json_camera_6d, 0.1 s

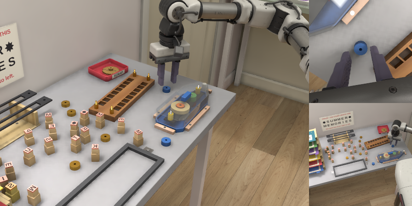R 39 -70 1176, -5 85 53, -90 19 -40, 33. Camera 602, 5 -85 -53
{"arm": {"position": [0.039, -0.070, 1.176], "rotation": [0.441, 0.496, -0.748, -0.896, 0.193, -0.401], "gripper": 0.033}}

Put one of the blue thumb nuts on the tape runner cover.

{"arm": {"position": [0.039, -0.066, 1.179], "rotation": [0.440, 0.497, -0.748, -0.896, 0.192, -0.400], "gripper": 0.033}}
